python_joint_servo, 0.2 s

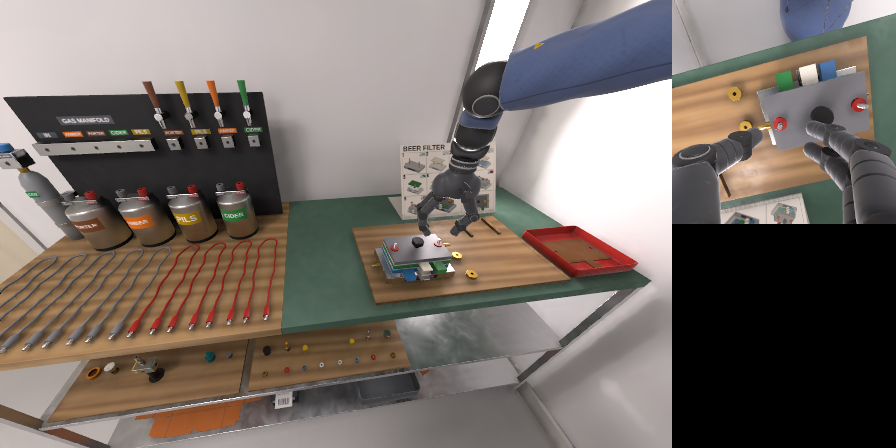R joints 131 23 -125 108 -62 30 72, 723 -77 151, 0 1 -100, -18 98 1, 55, tips 0 -39 176, 15 38 178, -15 38 178. Torso joints 588. Base. Camera 138 26 540, 76 28 -59, 35 -94 0
arm.servo_j([2.295, 0.394, -2.176, 1.891, -1.084, 0.531, 1.248])
arm.gripper.move(0.055)
arm.move_thumb(0.000, -0.039, 0.176)
arm.move_index(0.015, 0.038, 0.178)
arm.move_middle(-0.015, 0.038, 0.178)
torso.move(0.588)
base.move(0.000, 0.000, 0.000)

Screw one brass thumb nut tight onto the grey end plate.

arm.servo_j([2.324, 0.390, -2.241, 1.876, -1.037, 0.554, 0.837])
arm.move_middle(-0.015, 0.037, 0.178)
